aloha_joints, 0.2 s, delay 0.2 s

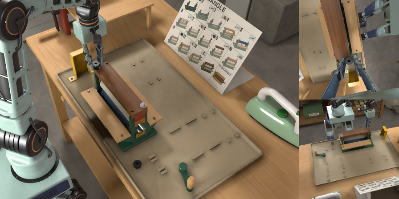R joints -37 6 -5 111 1 63 118, 370 211 229, 0 0 -100, -100 -6 0, 29. Torso joints 369. Base. Camera -9 -695 1112, 37 55 -75, 83 -56 0
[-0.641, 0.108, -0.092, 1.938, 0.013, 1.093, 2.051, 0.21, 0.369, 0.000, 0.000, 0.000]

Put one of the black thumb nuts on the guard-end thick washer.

[-0.680, 0.112, -0.132, 1.941, 0.011, 1.087, 2.820, 0.00, 0.369, 0.000, 0.000, 0.000]
